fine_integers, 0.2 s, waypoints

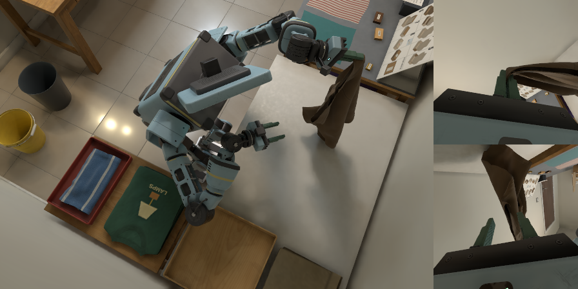R 472 -39 289, 66 72 -21, -73 68 -1, 49. L 618 166 610, 88 43 -23, -22 -6 -97, 3. Base. Camera 556 -629 1543, -21 31 -93, 88 47 -4
47249,-3856,28867,-7335,16706,5831,4924,61777,16644,60998,-15629,10208,-7588,305,0,0,0

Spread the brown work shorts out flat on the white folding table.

48218,-1370,28861,-6392,16911,5021,4924,61738,16634,61060,-15618,10183,-7619,1,-2,1,-1
